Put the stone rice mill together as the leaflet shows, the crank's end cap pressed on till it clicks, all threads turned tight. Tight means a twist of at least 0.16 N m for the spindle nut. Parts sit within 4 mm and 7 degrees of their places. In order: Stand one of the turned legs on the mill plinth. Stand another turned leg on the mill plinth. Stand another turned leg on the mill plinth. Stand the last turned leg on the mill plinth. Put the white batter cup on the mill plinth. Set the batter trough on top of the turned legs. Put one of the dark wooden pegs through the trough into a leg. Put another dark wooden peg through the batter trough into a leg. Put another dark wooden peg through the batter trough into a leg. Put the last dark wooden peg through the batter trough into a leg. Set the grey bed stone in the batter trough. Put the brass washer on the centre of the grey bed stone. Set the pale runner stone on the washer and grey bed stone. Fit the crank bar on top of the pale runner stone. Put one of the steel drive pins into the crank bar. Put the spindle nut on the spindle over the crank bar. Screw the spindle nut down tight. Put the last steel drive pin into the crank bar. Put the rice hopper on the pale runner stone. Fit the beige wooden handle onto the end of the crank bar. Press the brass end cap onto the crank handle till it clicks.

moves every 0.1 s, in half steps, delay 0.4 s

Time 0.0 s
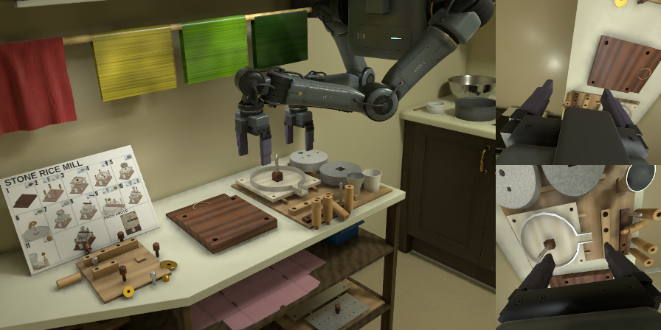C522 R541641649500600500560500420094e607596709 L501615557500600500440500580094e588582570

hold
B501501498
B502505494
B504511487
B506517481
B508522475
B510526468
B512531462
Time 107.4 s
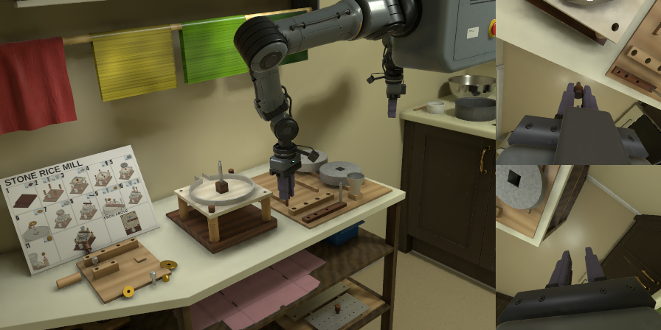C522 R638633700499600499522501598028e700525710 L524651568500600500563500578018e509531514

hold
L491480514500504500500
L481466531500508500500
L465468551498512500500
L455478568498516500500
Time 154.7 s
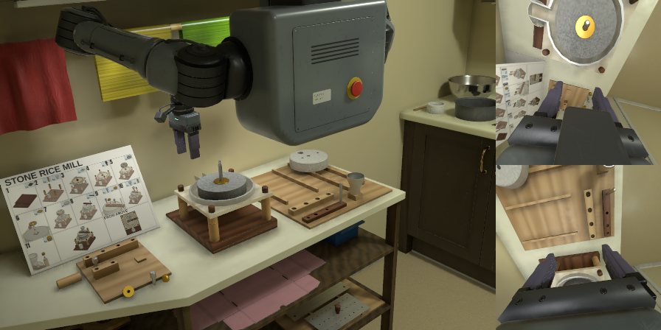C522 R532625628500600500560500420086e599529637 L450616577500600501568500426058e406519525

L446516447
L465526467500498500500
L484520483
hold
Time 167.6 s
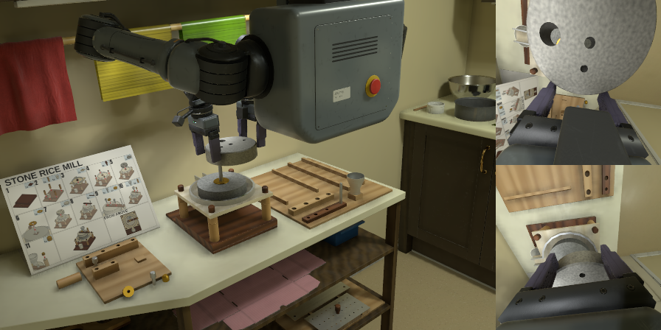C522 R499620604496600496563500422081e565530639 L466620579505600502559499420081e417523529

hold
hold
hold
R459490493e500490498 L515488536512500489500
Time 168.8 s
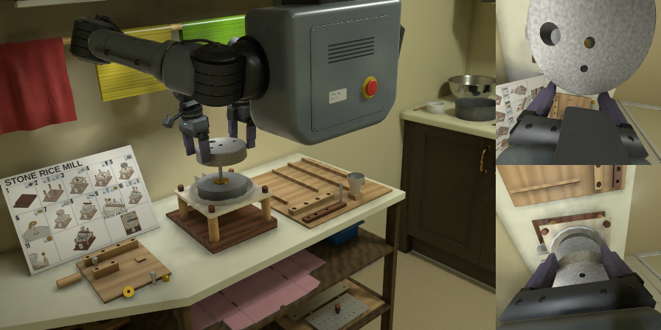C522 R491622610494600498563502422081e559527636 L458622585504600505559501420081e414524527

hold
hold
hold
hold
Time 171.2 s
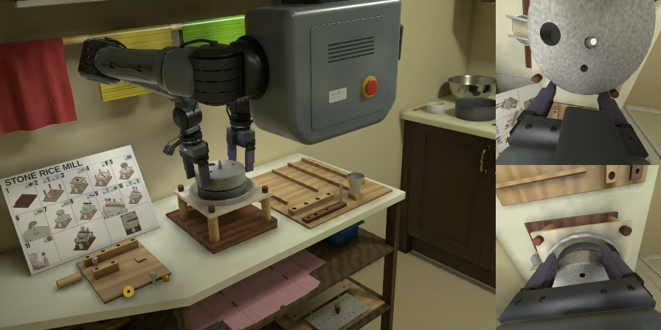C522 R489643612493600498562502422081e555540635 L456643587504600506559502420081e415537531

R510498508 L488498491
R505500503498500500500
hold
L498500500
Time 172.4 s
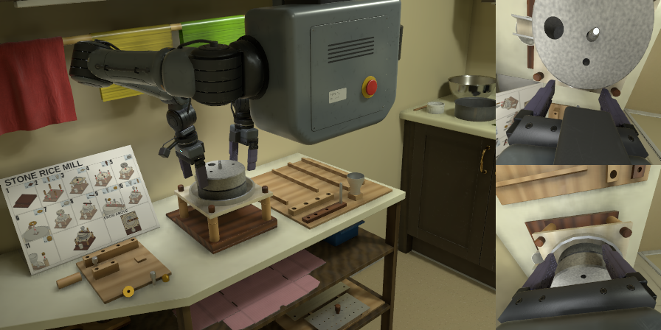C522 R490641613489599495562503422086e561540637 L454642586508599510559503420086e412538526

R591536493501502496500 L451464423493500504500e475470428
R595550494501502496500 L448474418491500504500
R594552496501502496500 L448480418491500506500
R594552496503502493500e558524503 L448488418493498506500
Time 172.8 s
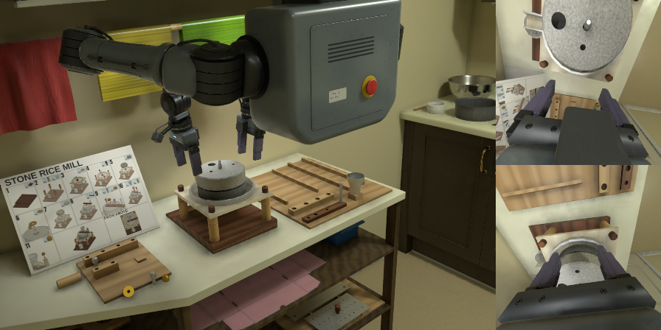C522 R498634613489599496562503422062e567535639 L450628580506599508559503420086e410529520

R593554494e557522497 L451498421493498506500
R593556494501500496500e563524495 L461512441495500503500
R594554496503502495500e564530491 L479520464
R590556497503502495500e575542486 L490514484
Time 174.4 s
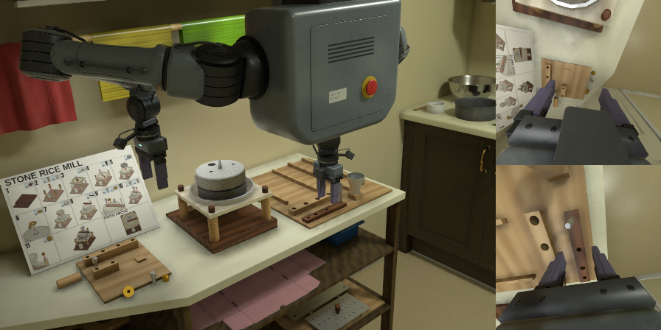C522 R561676610500600500559500419050e614558634 L431625550500600500560500420086e402526490

R497542497e498534492 L500500500
R500540500
R500532500
R500522500
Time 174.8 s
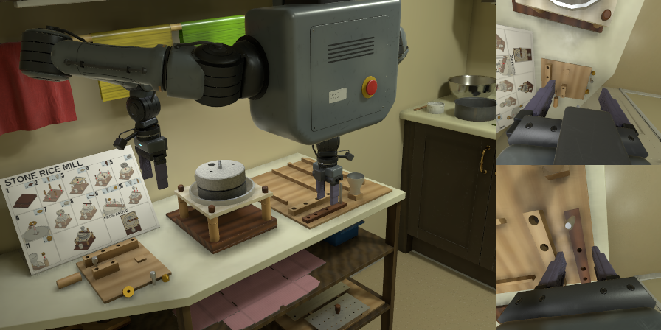C522 R560678610500600500559500419050e613559634 L431625550500600500560500420086e402526490

hold
R500502500
hold
R500500500500500500460
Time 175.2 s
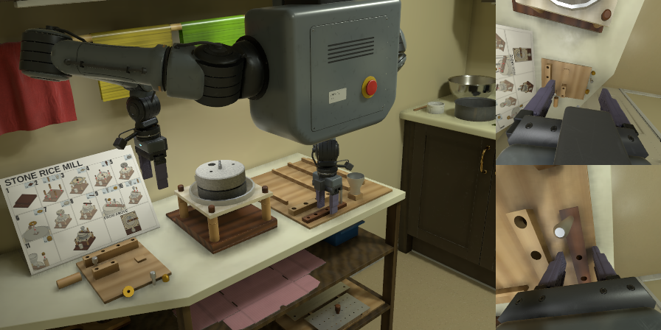C522 R560686609500600500558500419050e612565633 L431625550500600500560500420086e402526490

R500500500500500500460
R500500500500500500460
hold
hold
R500500500500500500461
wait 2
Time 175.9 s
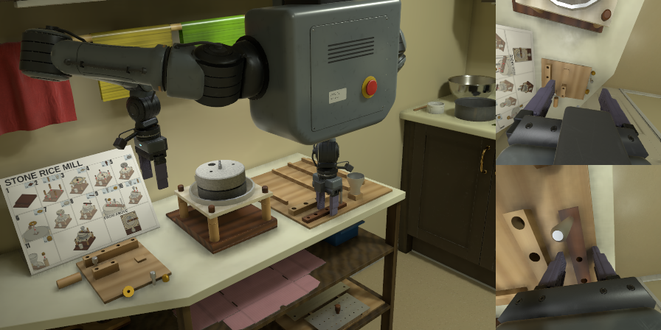C522 R560687610500600500558500419046e611566632 L431625550500600500560500420086e402526490

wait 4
R500476500
R498450500
R490426500
R481412498
R469406501e493460512
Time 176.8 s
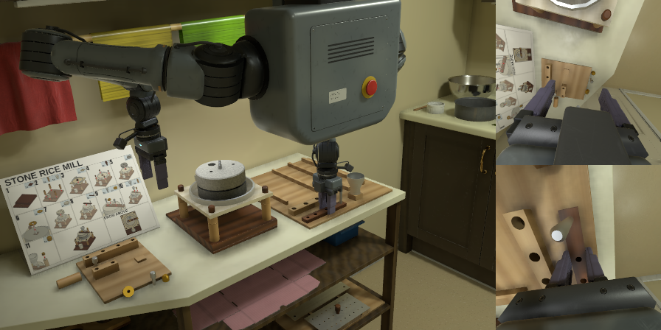C522 R560687610500600500558500419027e611566632 L431625550500600500560500420086e402526490

R461408499e471460517
R446414498
R438420498500498498500
R430426498
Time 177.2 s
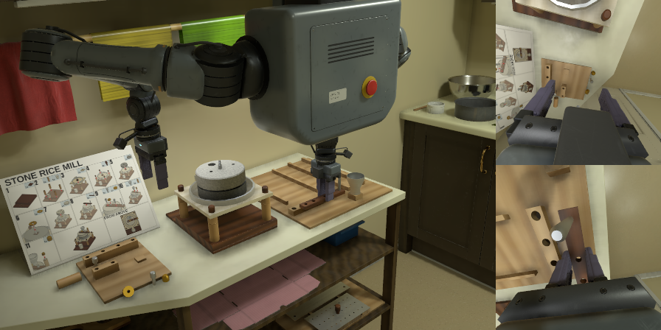C522 R558672609499600500558501419027e615559633 L431625550500600500560500420086e402526490

R425432497e427464521
R419438499e412450517
R416442499e411444513
R413448498e411440505
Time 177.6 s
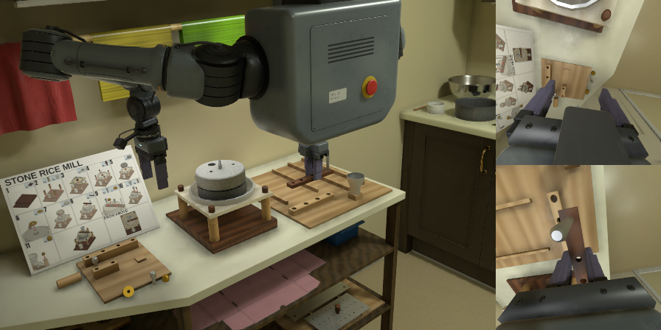C522 R547653609500600500559500419027e607551637 L431626550500600500560500420086e402526490

R413452498498498500500e415450496
R409454497e415448489
R407458497e416446483
R405460500e419460478
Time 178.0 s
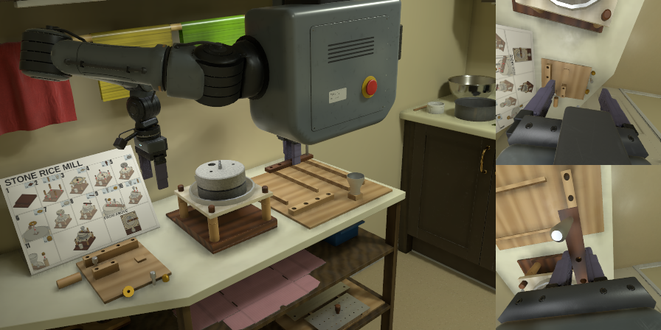C522 R529638609500600500559500419027e588541641 L431626550500600500560500420086e402526490

R407464497e422474475
R406476495e418468468
R411492498e419476464
R434510499
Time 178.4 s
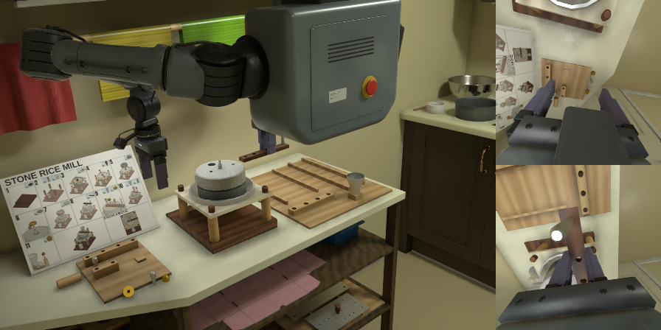C522 R509628608500600500560499420027e569529638 L431625550500600500560500420086e402526490

R461524501
R486520501
hold
R500500500
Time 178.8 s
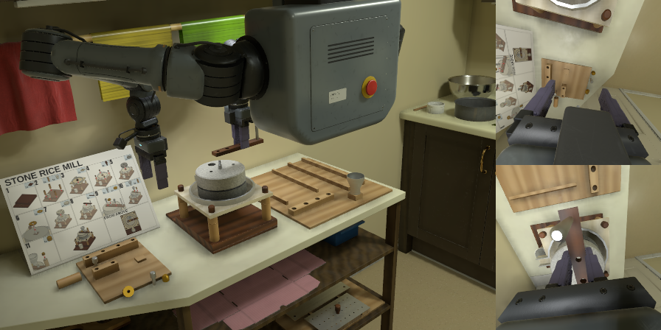C522 R488623608501600499560499420027e551523632 L431625550500600500560500420086e402526490

hold
hold
hold
hold
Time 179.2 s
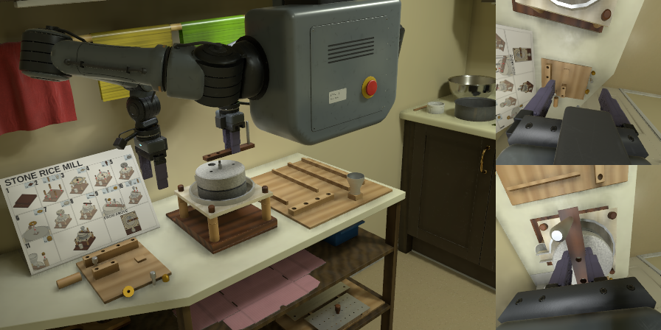C522 R483627608500600499560499420027e546526630 L431625550500600500560500420086e402526490

R501506498502500500500
R503514497
R503518497501498498500
R502520500
R500528500500500500500
R500534500
R500528500
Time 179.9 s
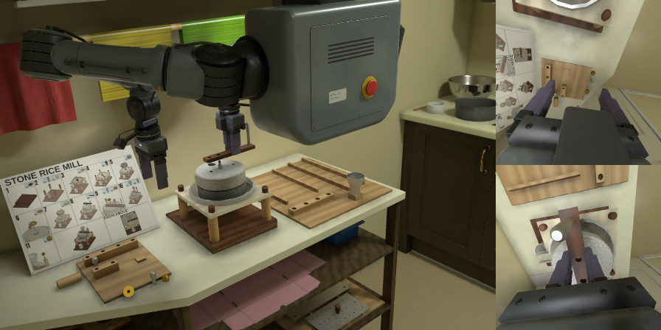C522 R484628607500600500560500420027e546527630 L431625550500600500560500420086e402526490

R500518500
R500508500
hold
hold
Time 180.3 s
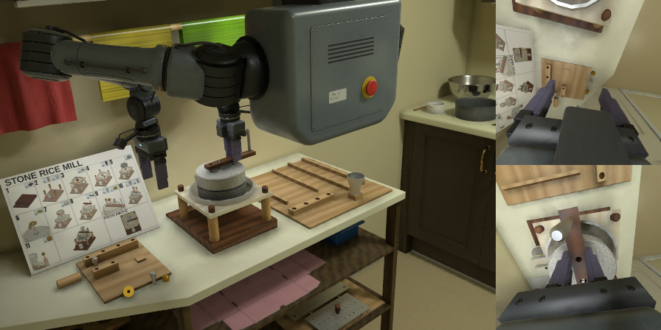C522 R484634607501600500560500420027e544531630 L431625550500600500560500420086e402526490

R500502500500500498516
hold
hold
hold
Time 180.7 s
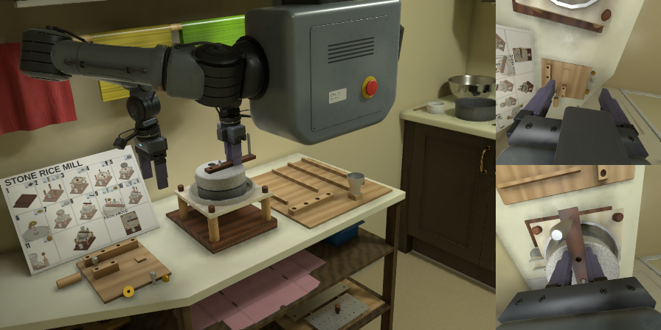C522 R484637607500600500560500420027e544532630 L431625550500600500560500420086e402526490

hold
hold
hold
hold
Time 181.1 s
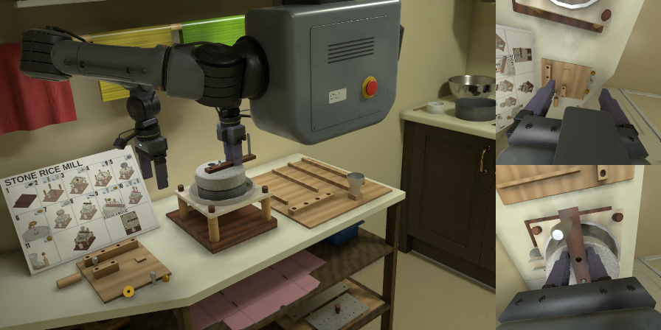C522 R484637607501600500560499420042e544532630 L431625550500600500560500420086e402526490

R500474500 L496514482500494500460
R502444501 L494532465500486500460
R509418504500504500500e524448505 L493554452500480500460
R518406508500506500500e534436504 L492572450500474500460
R539408516500506500500e554438510 L490582449500470500472e497558460
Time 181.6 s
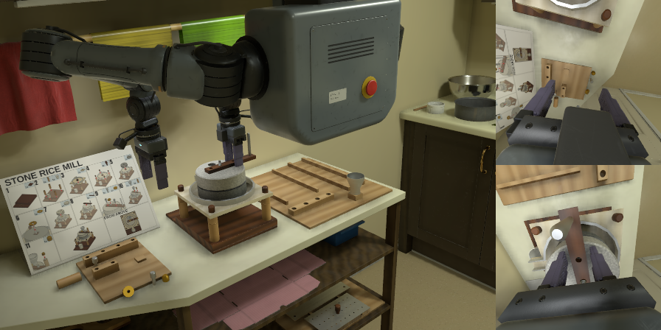C522 R484636607502600500560499420043e544533630 L431626550500600500560500420086e402526490

R559422523500508500500e572430510 L492584448500470500500e500560457
R579452529500508500500e585448513 L492584448500470500500e506558455
R593480536500508500500e595480521 L490584449500470502500
R599504536500508498500e600502524 L492584450500472502500
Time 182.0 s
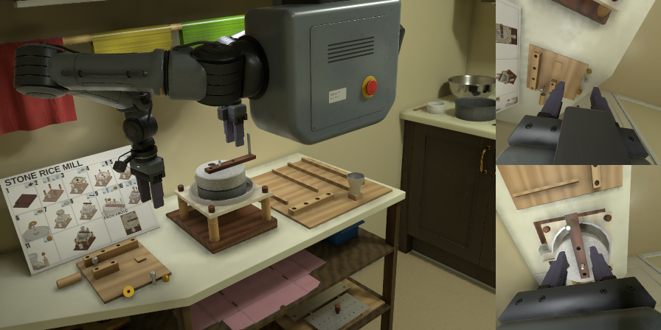C522 R487618608501600500558500419043e549522631 L429639539501600500573499432046e401533483

R598518539500508500500e597512518 L492580459500474500500e505540476
R597530537500508500500e598520514 L495566470500482500500e506540480
R597534537500506500500e594526506 L498546482
R591542536500506498500e592534505 L498524492
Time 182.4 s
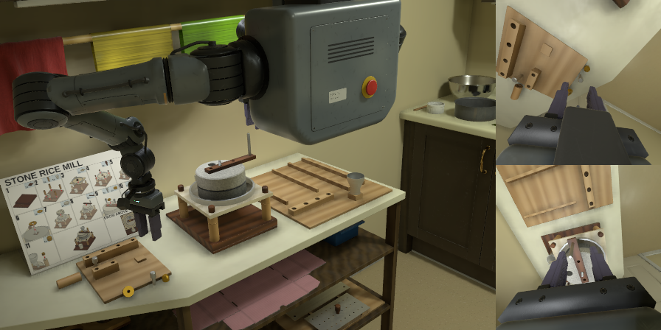C522 R505609615500600501553501415043e568512634 L427658528500600500587500451038e401546474

R582546532500506500500e584542501
R561546523500504500500e557538499 L498500500
R536542512
R514524507
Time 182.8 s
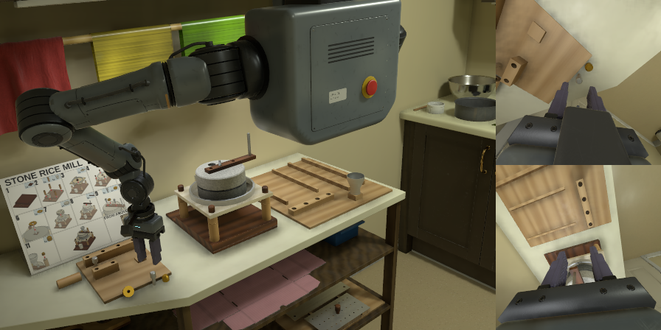C522 R527616624500600500548500412043e590516637 L427671522500600499592500460038e403553470

hold
hold
hold
hold
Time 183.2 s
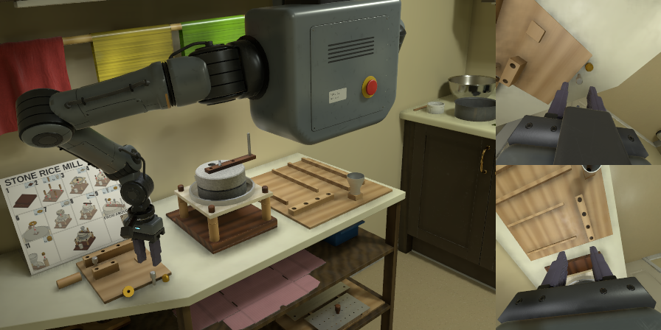C522 R538625628500600500546500411043e603524637 L426672522500600500592500460038e403553470

hold
L502516501
L504532501500498500500
L504540499
L502540500
L502534500
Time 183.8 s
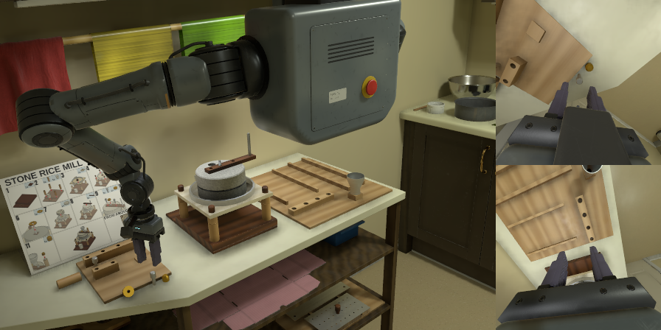C522 R538625628500600500546500411043e604524637 L426672522500600500592500460038e403553470

L500522500
L498510500
hold
hold
